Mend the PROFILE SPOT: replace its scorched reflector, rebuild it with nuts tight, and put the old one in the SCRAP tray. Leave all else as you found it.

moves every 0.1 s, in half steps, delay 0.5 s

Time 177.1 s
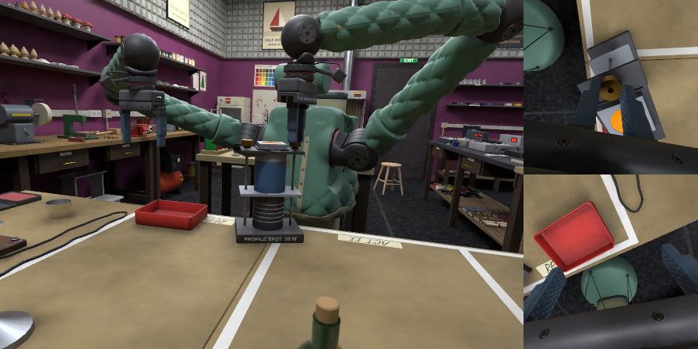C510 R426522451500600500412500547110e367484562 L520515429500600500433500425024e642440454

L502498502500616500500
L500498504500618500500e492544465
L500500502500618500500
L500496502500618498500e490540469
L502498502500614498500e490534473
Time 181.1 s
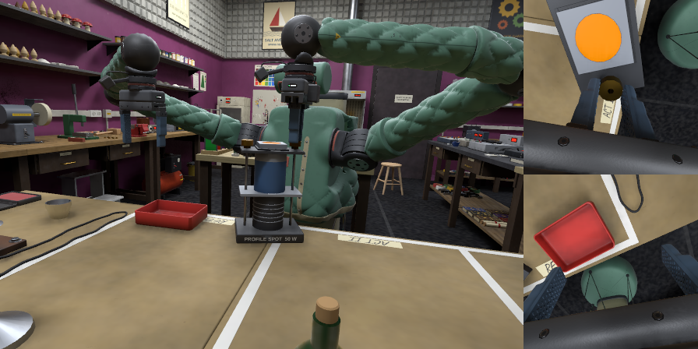C510 R426522451500600500412500547110e367484562 L519515429500600500512500599026e645466436

L500496502500384500500
L500496502500384500500e484458525
L500496502500384500500
L500496502498386500500e480454529
L500496502498382500500
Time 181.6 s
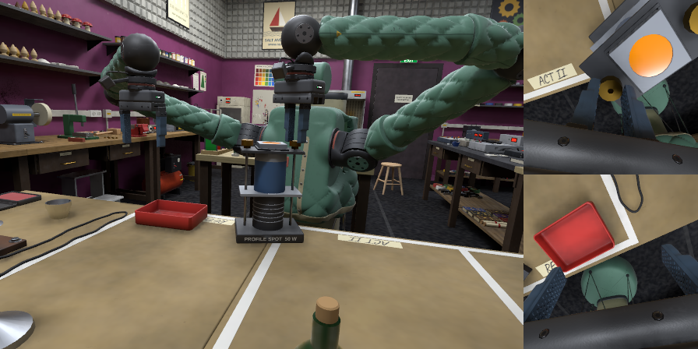C510 R426522451500600500412500547110e367484562 L520515429500600500413500550026e645456442

L500496502498384500500e476448535
L500496502500392500500
L500496502500430500500e479468523
hold
hold
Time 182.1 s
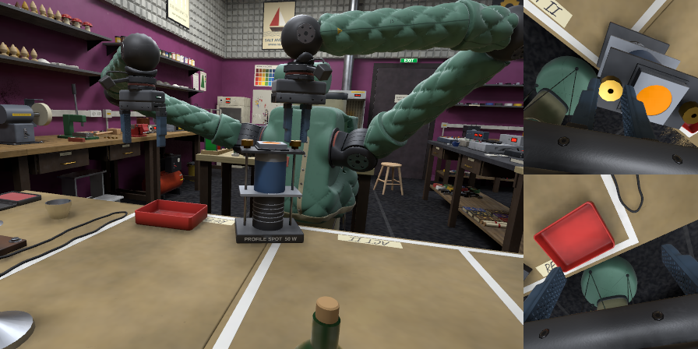C510 R426522451500600500412500547110e367484562 L520515429500600500414500448026e643444451

hold
L502498502500500500500
hold
hold
hold
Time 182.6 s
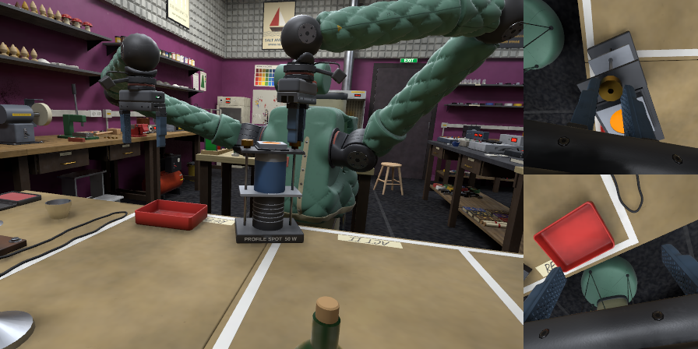C510 R426522451500600500412500547110e367484562 L520515429500600500451500413026e641436457

L500496502500548500510
L500496502500596500507e503548454
L500496502500614502500
L500498504500618502500e503554452
L502498502500616500500
L502498502500616498500e495548458
L502498502500618500500
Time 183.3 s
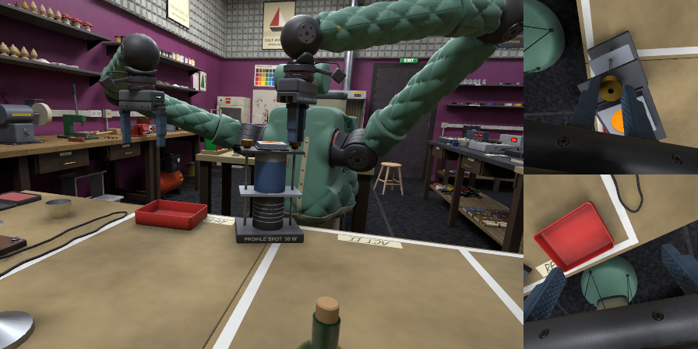C510 R426522451500600500412500547110e367484562 L520515429501600500433500425032e643441453

L500496502500618500500e494546464
L502498502500616500500
L500498502500614500500e490540469
L500498502500614498500
L500498502500618498500e488538471
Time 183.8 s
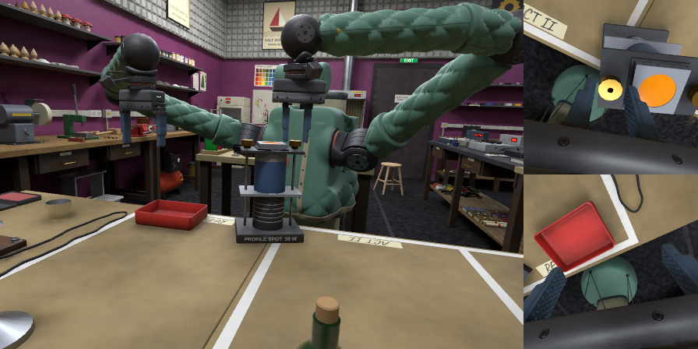C510 R426522451500600500412500547110e367484562 L520515429500600500402500522033e645454443

L502498502500618500500
L502498502500618500500e492538473
L502498502500618500500
L500498502500614500500e487534477
L500498502500614500500
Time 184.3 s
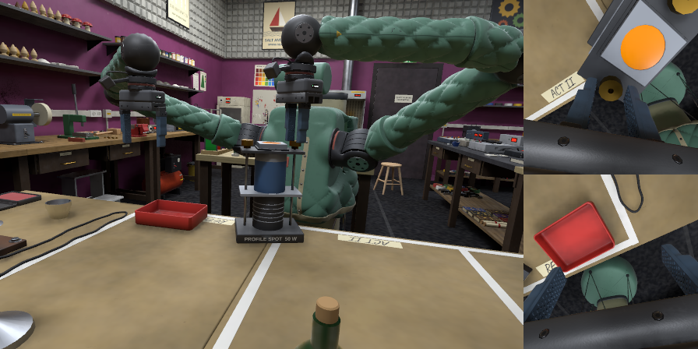C510 R426522451500600500412500547110e367484562 L519514429500600500471500596033e645465437

L500496504500618500500e487532479
L502498502500618500500
L502498502500618500500e487532479
L502498502500618500500
L500496504500614500500e485532481
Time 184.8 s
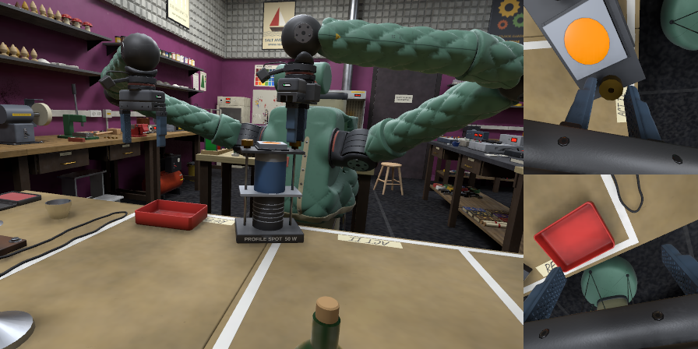C510 R426522451500600500412500547110e367484562 L519515429500600500576500565033e645474431

L500498502500616500500
L500498502498618500500e485532483
L500498502500616500500
L502498504500608500500e487528485
L500498502500568500500
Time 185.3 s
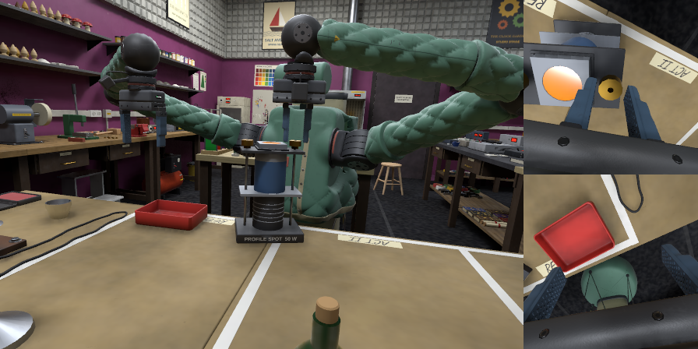C510 R426522451500600500412500547110e367484562 L520515429500600500593500464033e644482427

L502496502500518500488
L500496502500458500500
L500498502500410500500e500482506
L500498502500386500500
L502496502500382500500e499472510
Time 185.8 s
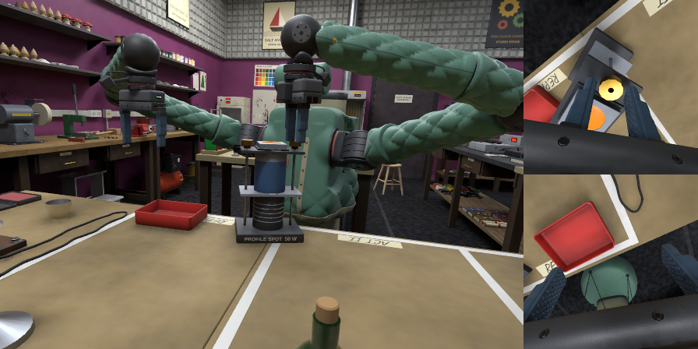C510 R426522451500600500412500547110e367484562 L520515429500600500530500405033e642488424

L502496502500384500495
L500496502498384500500e499468512
L500496502498384500500
L500496502500384500500e497472512
L500496502500384500500
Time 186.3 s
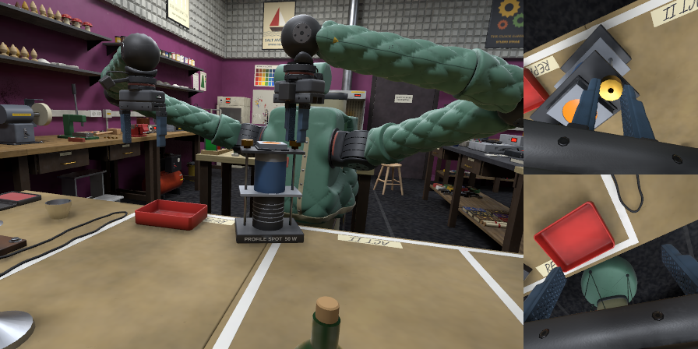C510 R426522451500600500412500547110e367484562 L519515429500600500578500438025e643483426

L500496502500384500500e495470512
L500496502500386500500
L500496502500384500500e495468514
L500496502500382500500
R500498502 L500496502498384500500e493466516
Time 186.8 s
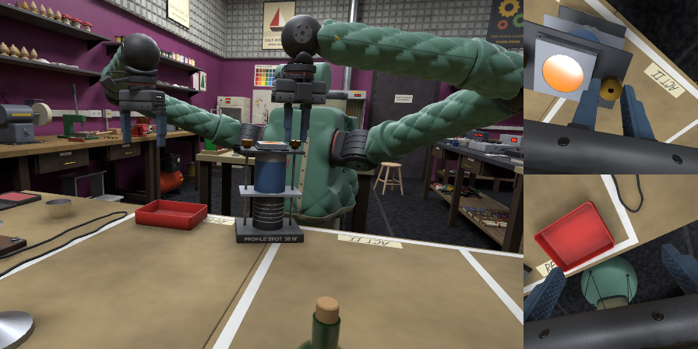C510 R426522451500600500412500547110e367484562 L520515429500600500592500539024e645475431

L500496502500384500500e491464517
L500496502500384500500
L500496502500384500500e491464517
L500496502498384500500
L500496502498382500500e488458523
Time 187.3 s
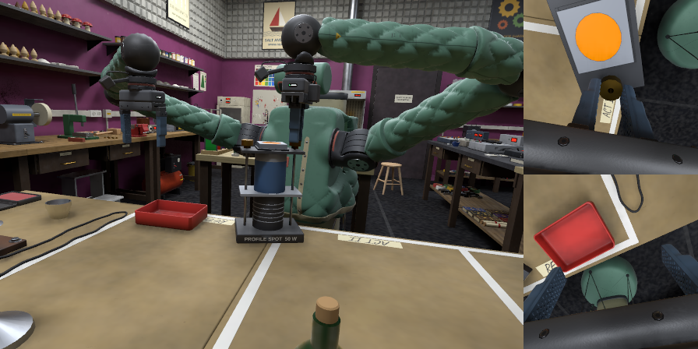C510 R426522451500600500412500547110e367484562 L520515429500600500512500599024e645467436

L500496502500382500500
L500496502500382500500e484456525
L500496502500386500500
L500496502498382500500e480452531
L500496502498384500500e478450533
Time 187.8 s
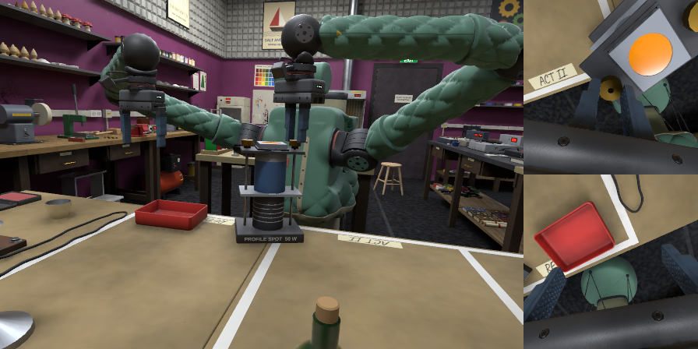C510 R426522451500600500412500547110e367484562 L520515429500600500419500559024e645456442

L500496502498384500500e476448535
L500496502500392500500e474452534
L500496502500430500500
hold
hold
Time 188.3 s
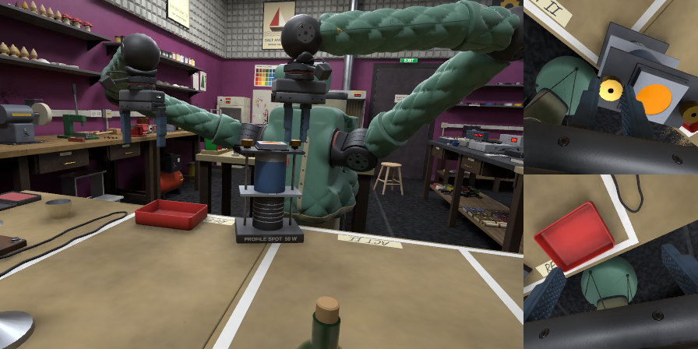C510 R426522451500600500412500547110e367484562 L520515429500600500409500458024e643444451

hold
L500496502500548500510
L500496502500596500509e503548452
L500496502500616502500e505554450
L502498502500618502500
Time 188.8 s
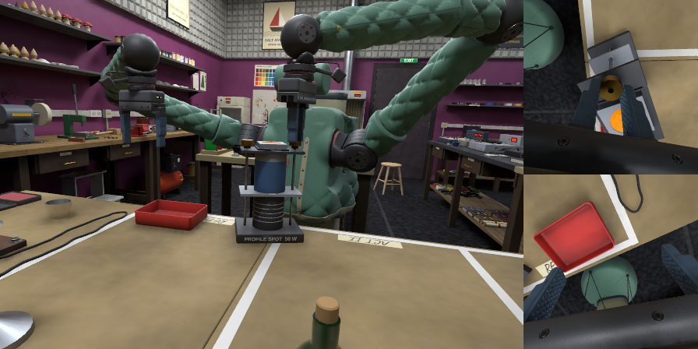C510 R426522451500600500412500547110e367484562 L520514429500600500451500413024e641437457

L504498502500618500500e501556454
L502498502500614500500
L500498502500616500500e494546462
L500498502500616500500
L502498502500616498500e490542465
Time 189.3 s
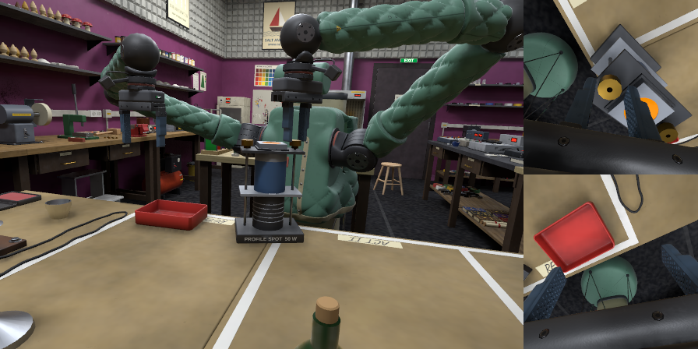C510 R426522451500600500412500547110e367484562 L519514429500600500408500460033e644447449

L502498502500614500500
L500498502500616500500e490538471
L500498502500618500500
L500498502500616500500e488538473
L502498502500614500500
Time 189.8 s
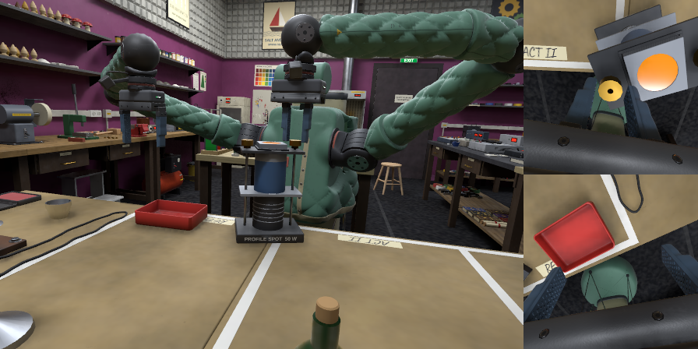C510 R426522451500600500412500547110e367484562 L520514429500600500427500568033e646459440

L502498502500616500500e488536475
L502498502500614500500
L500498504500616500500e485532477
L500498504498616500500
L500496502498618500500e485532479
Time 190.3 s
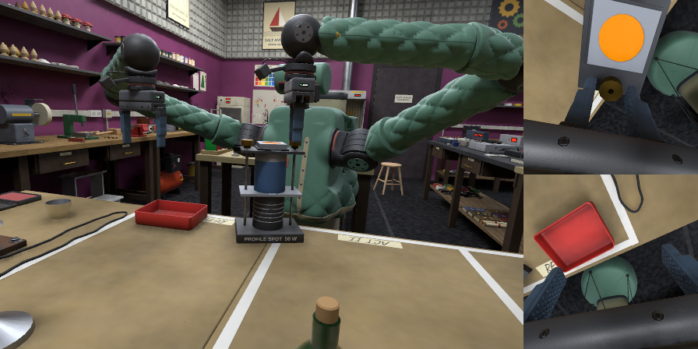C510 R426522451500600500412500547110e367484562 L519514429500600500525500597033e646469434

L502498502500616500500
L502498502500614500500e487534481
L500498502500614500500
L500496502500618500500e485530483
L500498502500616500500
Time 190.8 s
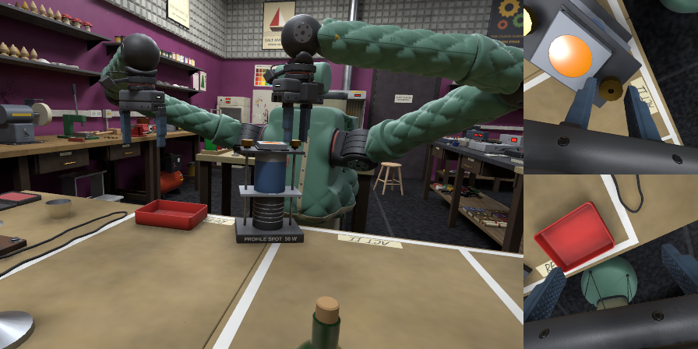C510 R426522451500600500412500547110e367484562 L519514429500600499593500536033e644477429

L502498502500614500500e485530483
L502498502500610500500
L500496502500572500500
L500498502500518500488
L500498504500456500500e496488504
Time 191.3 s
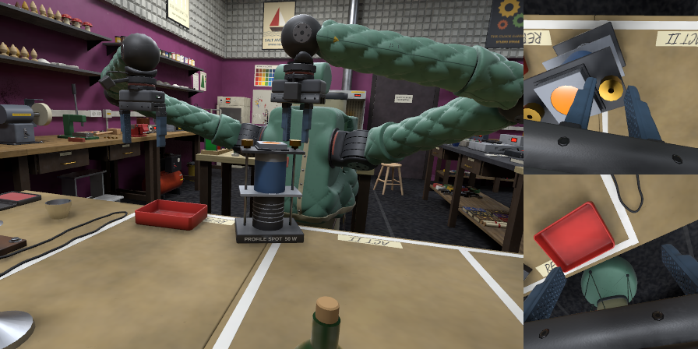C510 R426522451500600500412500547110e367484562 L519514429500600500577500437033e643485426

L502496504500408500500
L502496502498388500500e499474510
L502494502500384500500
L502496502500384500493e497472510
L502496502500384500504
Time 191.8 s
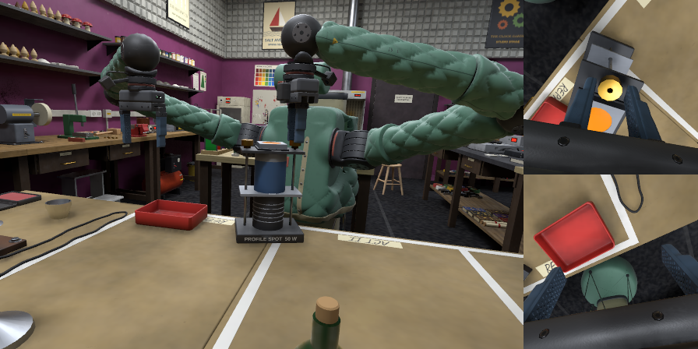C510 R426522451500600500412500547110e367484562 L519515429500600500531500405033e642488424

L500496502500384500500e497472510
L500496502500384500500
L500496502500384500500e495468512
L500494502500382500500
L500496502500384500500e495468514
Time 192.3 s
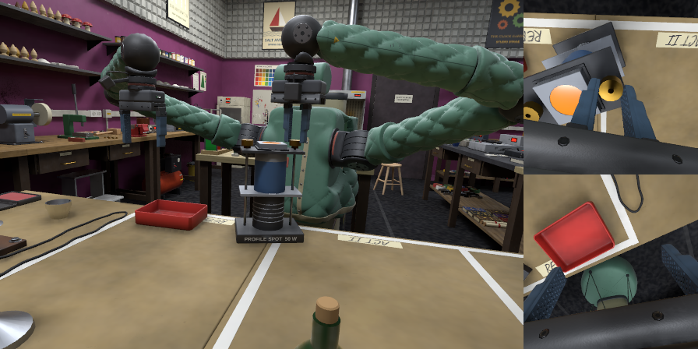C510 R426522451500600500412500547110e367484562 L520515429500600500597500476026e644481428

L500496502500382500500
L500496502500384500500e493468516
L500496502500384500500
L500494502500382500500e491464517
L500494502500382500500
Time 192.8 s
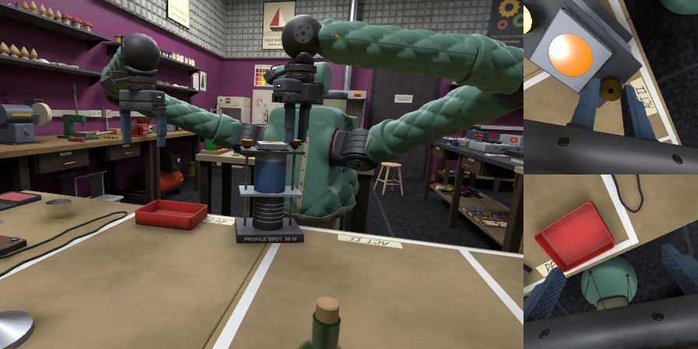C510 R426522451500600500412500547110e367484562 L520515429500600500561500580026e645472432

L500494502500384500500e489462519
L500496502500382500500
L500494502498384500500e487458521
L500494500498386500500
L500494500500386500500e484456525
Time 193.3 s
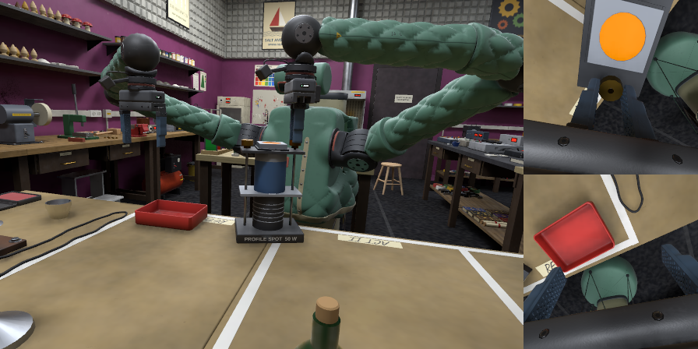C510 R426522451500600500412500547110e367484562 L520515429500600500470500595026e646463438

L500496500500382500500
L500496500498384500500e480452531
L500496500498384500500
L500496502498382500500e476448535
L500496502500392500500
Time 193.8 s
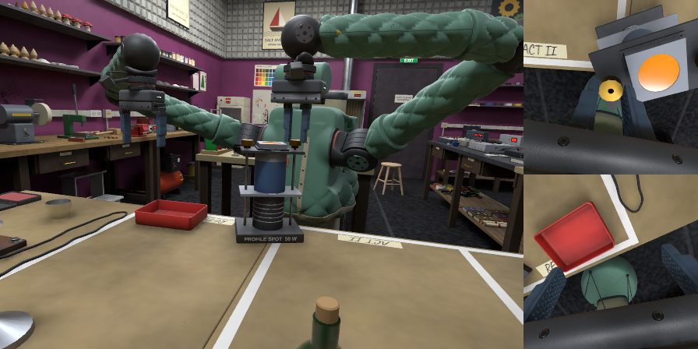C510 R426522451500600500412500547110e367484562 L520515429500600500402500520026e645452445

L500496502500432500500e479468521
L502496500498474500500
hold
hold
L500496502500546500510
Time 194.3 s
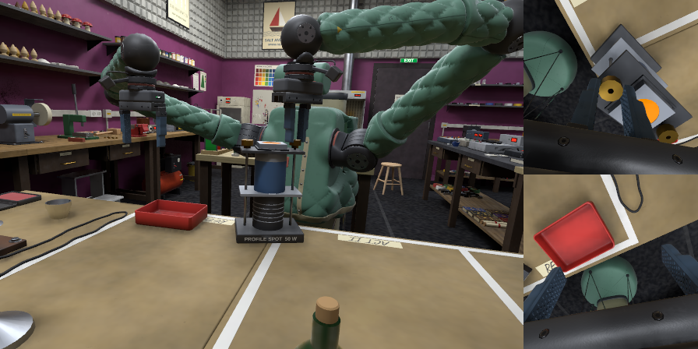C510 R426522451500600500412500547110e367484562 L519515429500600500435500424026e642439455

L500496502500592500507e503546454
L502496500500612500500
L502496500500616500500e503552454
L502498502500612500500
L502498504500614500500e498548462
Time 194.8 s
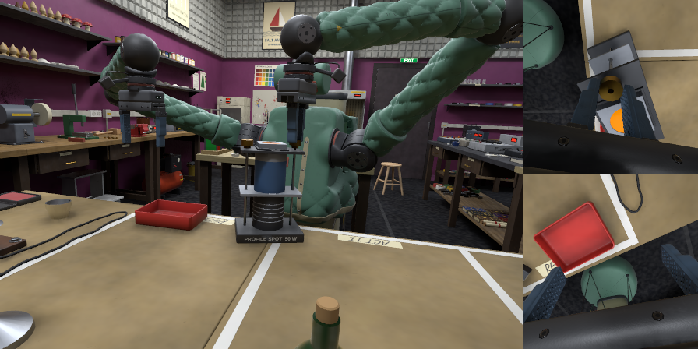C510 R426522451500600500412500547110e367484562 L519514429500600500442500419026e642439455

L502498502500614500500
L500498502500612500500e494542466
L502498502500610500500
L502498502500612500500e492542467
L502498502500612500500e490538471
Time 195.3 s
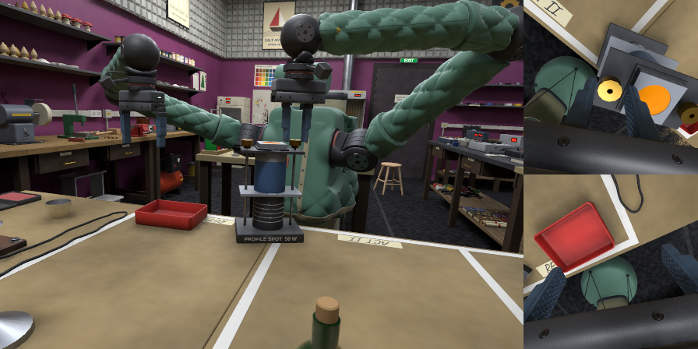C510 R426522451500600500412500547110e367484562 L519514429500600500400500497033e645452445

L500496502500610500500
L500498502500612498500e488538471
L500498502500612498500
L500498504500612500500e488534475
L502498502500612500500
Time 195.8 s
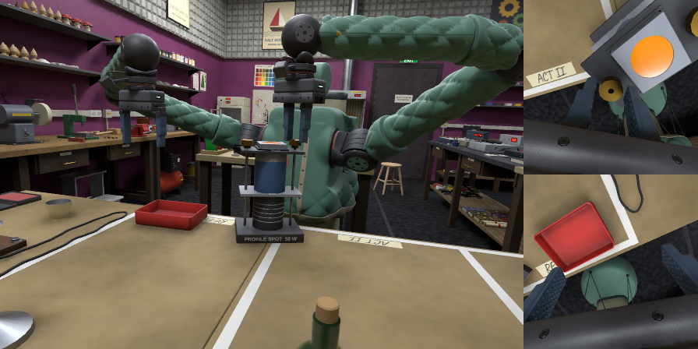C510 R426522451500600500412500547110e367484562 L520514429500600500455500589033e646463438

L502498502500614500500e489536477
L500498502500614500500
L500496502500612500500e487530481
L500498502500610500500
L502498504500612500500e487532481
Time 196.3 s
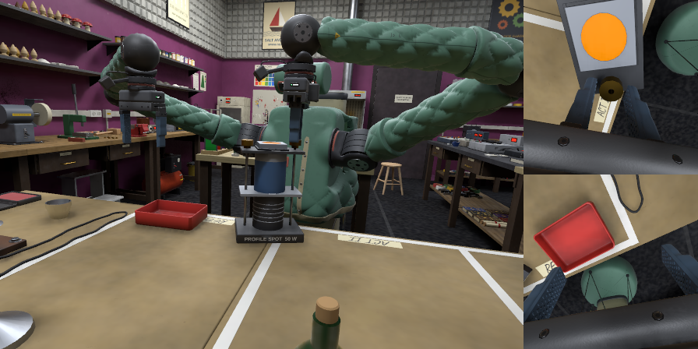C510 R426522451500600500412500547110e367484562 L519514429500600500543500590033e645472432

L502498502500612500500
L502498502500610500500e487530483
L500498502500606500500
L500496502500568500500
L500498502500516500488
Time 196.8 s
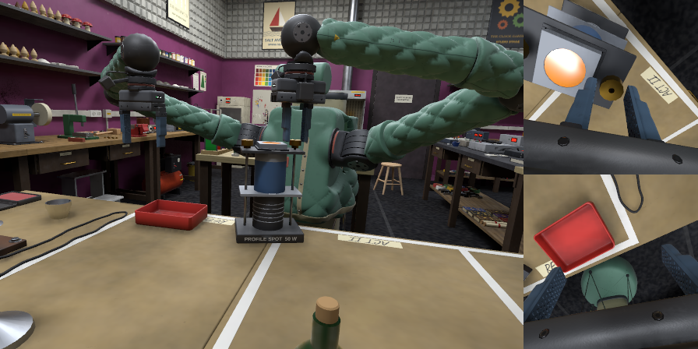C510 R426522451500600500412500547110e367484562 L519514429500600500600500509033e644480428

L500496504500458500500e496488502
L502496504500412500500
L502496502498392500500e499474510
L502496502498390500500
L500496504500386500500e497470512
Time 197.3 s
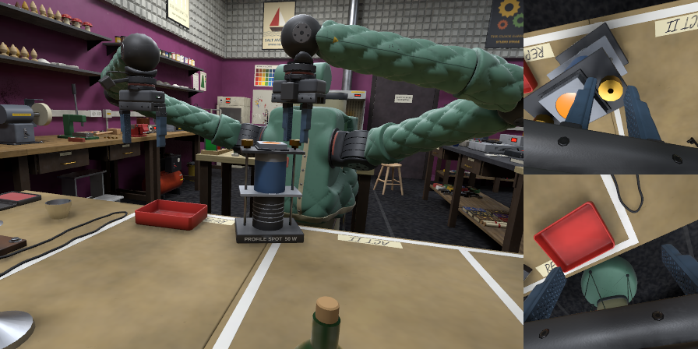C510 R426522451500600500412500547110e367484562 L520514429500600500576500435033e643485426

L500494504500388500494
L500494504500388500500e495470512
L500494502500388500500
L500494502500388500500e495470512
L500494502500388500500
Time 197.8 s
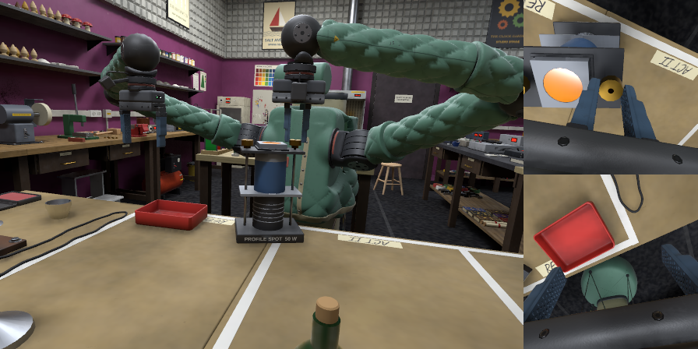C510 R426522451500600500412500547110e367484562 L520515429500600500598500521026e644478429

L500494502500388500500e493466516
L500494502500388500500
L498494502498390500500e491466515
L498492502498388500500
L500492502498386502500e491464519
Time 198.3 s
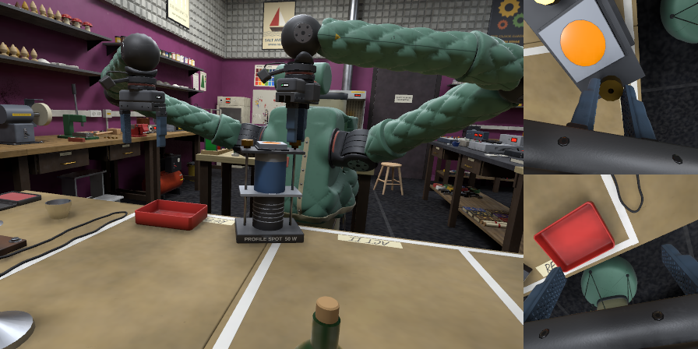C510 R426522451500600500412500547110e367484562 L520515429500600500542500591026e645470433

L500492502500388502500e491462521
L500492502500390500500e489460521
L500492502500388500500e487460521
L500492502498388500500e486460523
L500492502498388500500e484458525
